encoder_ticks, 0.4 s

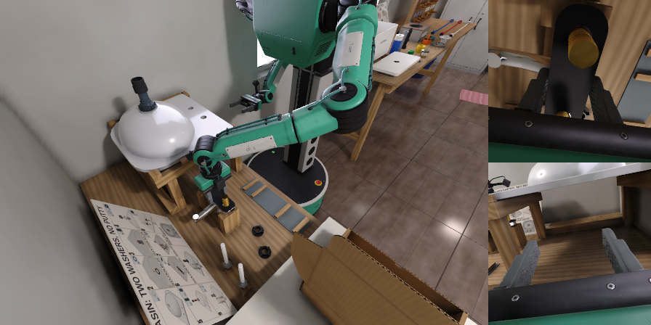R joints -52 3 -18 114 12 36 -23, 278 -133 149, 99 9 12, 9 -100 -1, 76. L joints 72 33 -96 74 79 -71 -45, 664 223 120, -1 0 -100, -100 -2 1, 48. Torso joints 705. Base. Camera 879 667 751, -43 -56 -70, -76 65 -5
1459,2086,1841,3347,2188,2461,1787,76,2867,2421,953,2892,2951,1240,1540,48,705,0,0,2048

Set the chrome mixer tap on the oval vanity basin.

1458,2086,1840,3349,2188,2461,1786,76,2951,2464,978,3001,2987,1150,1588,30,704,0,0,2048
